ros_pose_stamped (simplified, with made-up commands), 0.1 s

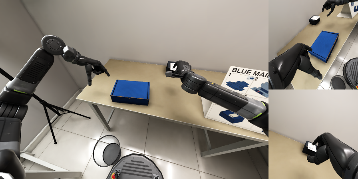R 630 -185 965, 62 12 -77, 78 -19 60, 30, tips 15 15 124, 15 77 126, 6 43 75, -10 40 66, -22 39 60. L 484 247 988, -21 -19 -96, -79 61 5, 70, tips 15 11 123, 15 -104 124, 6 -44 74, -10 -40 66, -22 -39 59. Base. Head 6 41. Camera 128 10 1312, 67 8 -74, 11 -99 -1
right_pose: {position: {x: 0.6304, y: -0.1850, z: 0.9651}, orientation: {x: 0.714, y: 0.613, z: 0.292, w: 0.169}}
right_gripper: {position: 0.0301}
right_thumb: {thumb_x: 0.0153, thumb_y: 0.0149, thumb_z: 0.1242}
right_index: {index_x: 0.0153, index_y: 0.0768, index_z: 0.1255}
right_middle: {middle_x: 0.0059, middle_y: 0.0433, middle_z: 0.0747}
right_ring: {ring_x: -0.0100, ring_y: 0.0402, ring_z: 0.0661}
right_little: {little_x: -0.0215, little_y: 0.0393, little_z: 0.0596}
left_pose: {position: {x: 0.4843, y: 0.2467, z: 0.9879}, orientation: {x: 0.437, y: -0.888, z: 0.040, w: 0.140}}
left_gripper: {position: 0.0700}
left_thumb: {thumb_x: 0.0150, thumb_y: 0.0111, thumb_z: 0.1233}
left_index: {index_x: 0.0152, index_y: -0.1043, index_z: 0.1242}
left_middle: {middle_x: 0.0063, middle_y: -0.0436, middle_z: 0.0743}
left_ring: {ring_x: -0.0096, ring_y: -0.0401, ring_z: 0.0658}
left_little: {little_x: -0.0217, little_y: -0.0391, little_z: 0.0594}
base: {forward: 0.0000, left: 0.0000, turn_left: 0.000}
head: {pan: 0.111, tilt: 0.723}

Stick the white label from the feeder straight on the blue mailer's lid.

right_pose: {position: {x: 0.6542, y: -0.2045, z: 0.9653}, orientation: {x: 0.702, y: 0.603, z: 0.291, w: 0.242}}
right_gripper: {position: 0.0229}
right_thumb: {thumb_x: 0.0153, thumb_y: 0.0199, thumb_z: 0.1242}
right_index: {index_x: 0.0153, index_y: 0.0718, index_z: 0.1255}
right_middle: {middle_x: 0.0059, middle_y: 0.0433, middle_z: 0.0748}
right_ring: {ring_x: -0.0100, ring_y: 0.0402, ring_z: 0.0657}
right_little: {little_x: -0.0209, little_y: 0.0392, little_z: 0.0592}
left_pose: {position: {x: 0.4956, y: 0.2524, z: 0.9946}, orientation: {x: 0.394, y: -0.913, z: 0.014, w: 0.104}}
left_gripper: {position: 0.0703}
left_thumb: {thumb_x: 0.0150, thumb_y: 0.0121, thumb_z: 0.1233}
left_index: {index_x: 0.0152, index_y: -0.1052, index_z: 0.1242}
left_middle: {middle_x: 0.0063, middle_y: -0.0436, middle_z: 0.0738}
left_ring: {ring_x: -0.0096, ring_y: -0.0404, ring_z: 0.0652}
left_little: {little_x: -0.0214, little_y: -0.0391, little_z: 0.0591}
base: {forward: -0.0001, left: 0.0000, turn_left: 0.000}
